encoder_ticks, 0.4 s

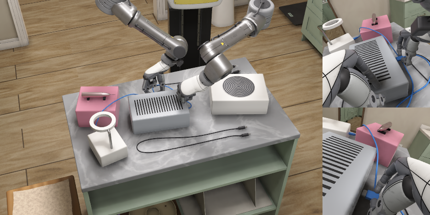R joints 94 47 -109 103 -112 90 -6, 589 -242 38, 32 -2 -95, 3 -100 3, 4, tips 17 36 122, 19 64 124, 7 48 67, -11 47 60. L joints 85 16 -69 52 117 -68 -27, 684 -116 101, -34 -1 -94, -18 98 5, 6, tips 16 -34 134, 17 -66 135, 7 -47 80, -11 -43 72. Torso joints 710. Base. Camera 2025 -300 1338, -72 4 -69, 8 100 -3
3118,2579,806,3221,772,3068,1975,4,17,36,122,19,64,124,7,48,67,-11,47,60,3019,2229,1258,2641,3375,1275,1738,6,16,-34,134,17,-66,135,7,-47,80,-11,-43,72,710,0,0,2048

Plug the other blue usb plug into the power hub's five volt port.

3117,2577,807,3211,771,3064,1967,0,20,46,119,21,54,119,7,48,67,-11,47,60,3017,2226,1256,2636,3374,1273,1737,8,16,-34,134,16,-71,136,7,-47,81,-11,-44,72,710,0,0,2048
